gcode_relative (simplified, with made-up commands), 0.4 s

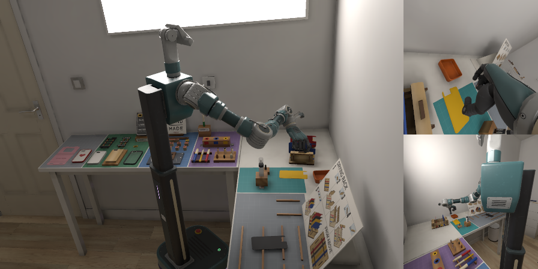R 486 -438 125, -13 -17 -98, -14 -97 19, 30, tips 15 16 107, 16 79 108, 7 43 74, -10 40 66, -22 39 59. Base. Camera -796 -1478 1115, 49 74 -46, 80 -59 -11

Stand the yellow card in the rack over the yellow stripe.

G91 G1 X-11.7 Y-29.3 Z-58.9 A4.9 B-5.7 C-25.3 S30.4
